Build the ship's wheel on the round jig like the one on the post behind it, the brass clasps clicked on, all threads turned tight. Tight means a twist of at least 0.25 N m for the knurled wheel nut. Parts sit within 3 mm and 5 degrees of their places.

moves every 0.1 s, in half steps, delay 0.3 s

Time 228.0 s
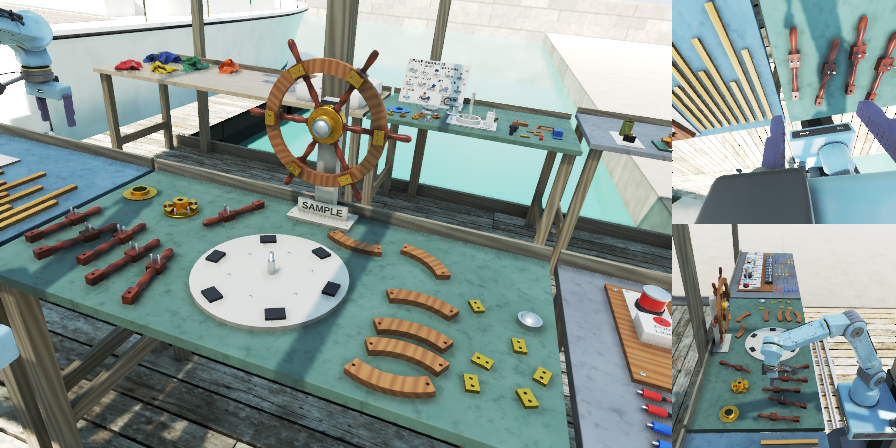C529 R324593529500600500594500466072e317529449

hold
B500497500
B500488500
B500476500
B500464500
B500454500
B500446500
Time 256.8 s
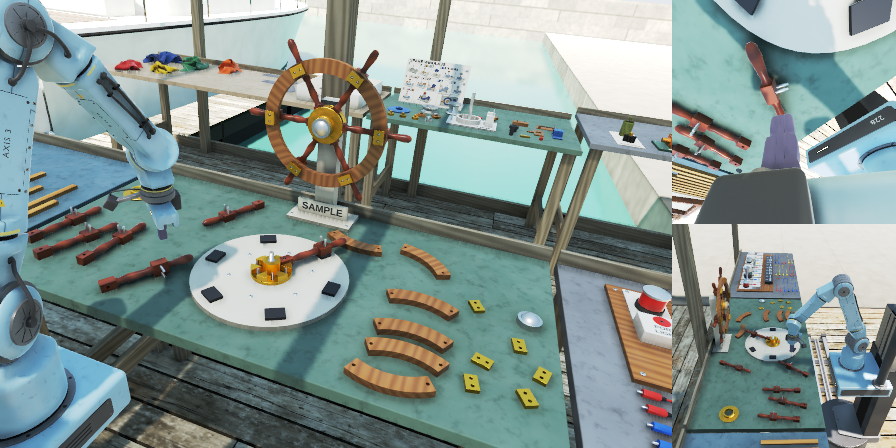C529 R413635466499600503553503415000e387524416

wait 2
R484494502500500500530
R464490503500498498500
R438502504499492494500
R424524506499490490500
R440554506499490490500
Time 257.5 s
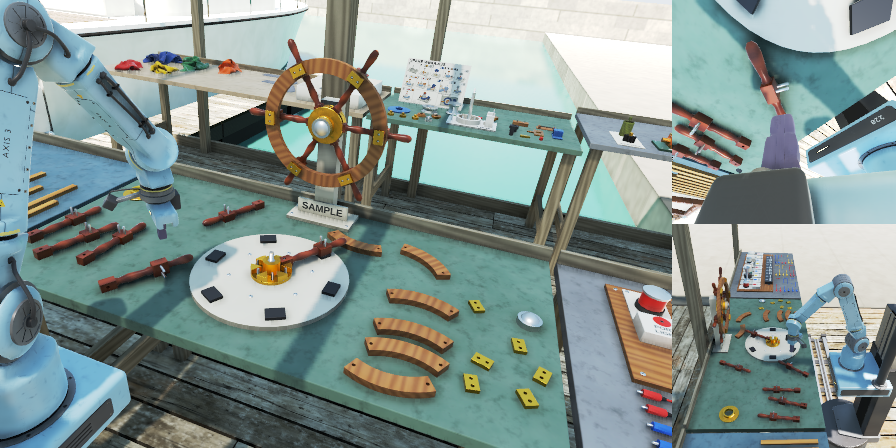C529 R412634466499600503553503415000e387523415

R468572502499492492500
R488562502
R496540499502498500500
R500520498
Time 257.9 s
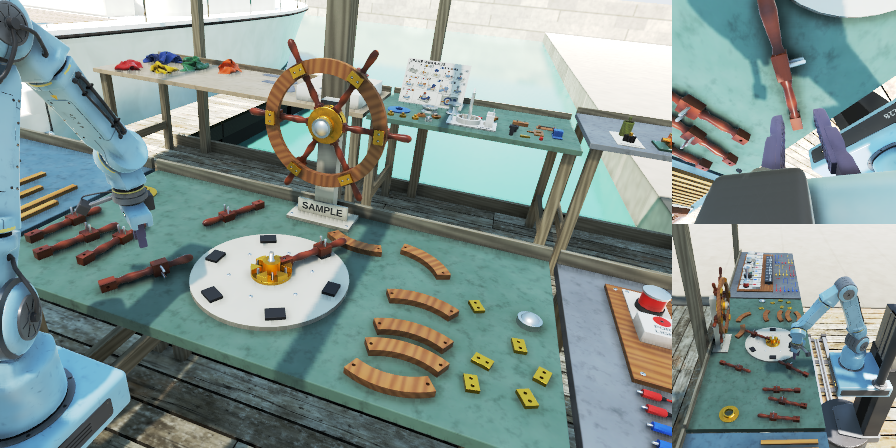C529 R398639467505600502559499419030e379525418

R500510500
hold
hold
hold
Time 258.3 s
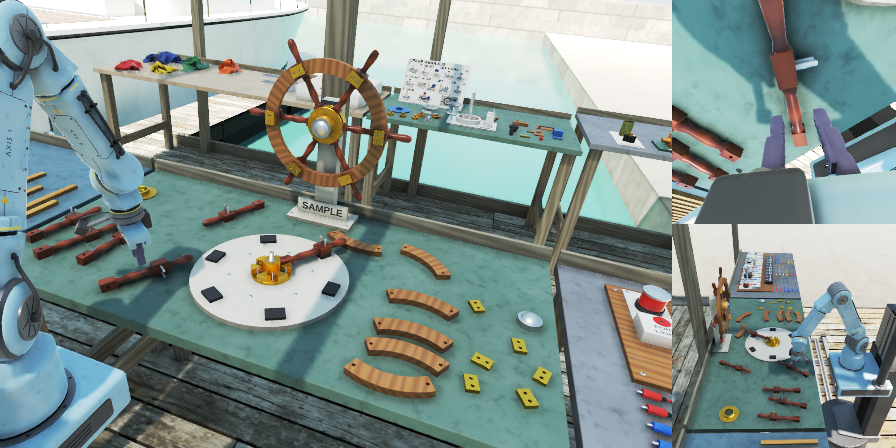C529 R396649467506600503560499420030e379529426

hold
hold
R502500500
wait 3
R502516502
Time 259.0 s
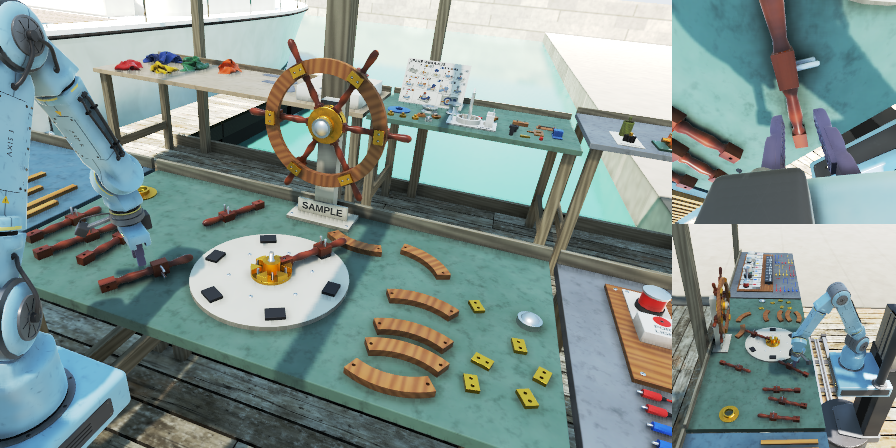C529 R396650467506600503560499420030e379529426

R502532502502502500500
R504544501
R504542499
R504532499
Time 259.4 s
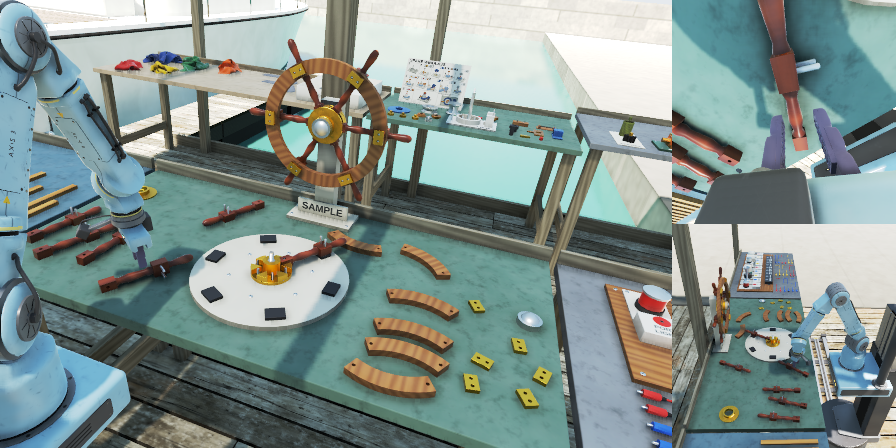C529 R397652467506600503560499420030e379530427

R502516500
hold
hold
R498500500500500500470
